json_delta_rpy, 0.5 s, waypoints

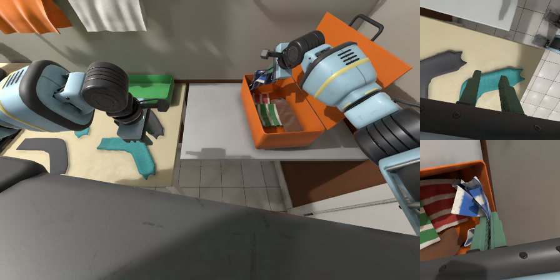R 798 -153 952, 67 17 -72, 70 18 69, 4. L 405 248 918, 12 2 -99, -98 -18 -12, 30. Base. Head 9 57. Camera 182 11 1299, 53 9 -84, 16 -99 0

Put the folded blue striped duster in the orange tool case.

{"right": {"position": {"x": 8.6, "y": 0.4, "z": -15.7}, "rotation": {"roll": 0.1, "pitch": -0.8, "yaw": -0.1}, "grip": 0.00}, "left": {"position": {"x": -0.1, "y": 0.0, "z": 0.0}}, "base": {"forward": 0.2, "left": 0.0, "turn_left": 0.0}, "head": {"pan": 0.0, "tilt": -0.1}}
